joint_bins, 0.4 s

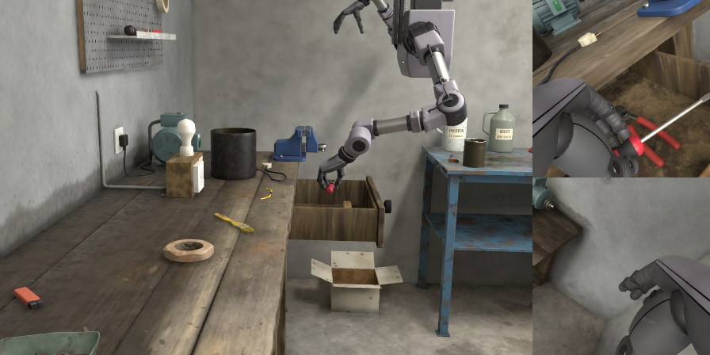R joints 53 97 124 -75 99 -146, 280 -352 1399, 0 0 -100, 100 0 0, 96, tips 15 -12 123, 26 105 124, 5 106 125, -16 106 122, -40 102 103. L joints -23 46 106 68 -42 -16, 365 393 838, -4 -26 -97, -95 32 -5, 13, tips 15 -31 124, 22 -61 125, 5 -58 125, -12 -58 121, -30 -57 109. Torso joints 537. Base. Camera 434 2548 1327, 8 -97 -21, -100 -8 1

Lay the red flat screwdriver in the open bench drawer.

128 128 128 128 128 128 255 128 128 128 128 128 128 128 128 128 128 128 128 128 128 128 151 93 82 132 118 76 0 128 128 128 128 128 128 128 128 128 128 128 128 128 128 128 128 128 128 128
